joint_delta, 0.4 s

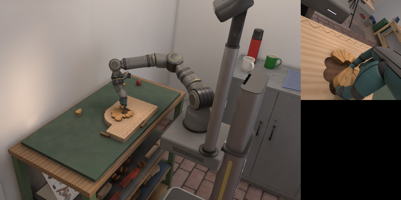R joints -142 -70 -103 80 -32 91 -105, 448 101 74, 0 0 -100, -78 62 0, 26, tips 12 13 104, 12 67 105, 5 38 54. Torso joints 569. Base. Camera -276 1209 948, 38 -76 -53, -87 -49 7

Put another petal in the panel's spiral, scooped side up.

R496487489500490488494485t500508499i501493499m500500500 B500500500
